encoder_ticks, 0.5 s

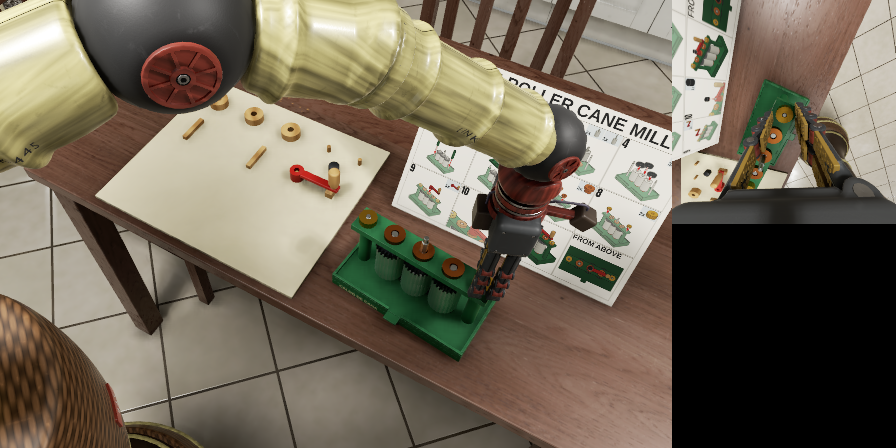R joints 7 41 24 63 0 51 -152, 748 -88 163, 0 0 -100, -57 -82 0, 36. Torso joints 261. Camera 356 -373 898, 26 51 -82, 90 -44 1
2129,2511,2325,2766,2048,2634,316,36,261

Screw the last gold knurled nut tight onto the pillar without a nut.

2129,2516,2325,2764,2047,2633,198,18,261
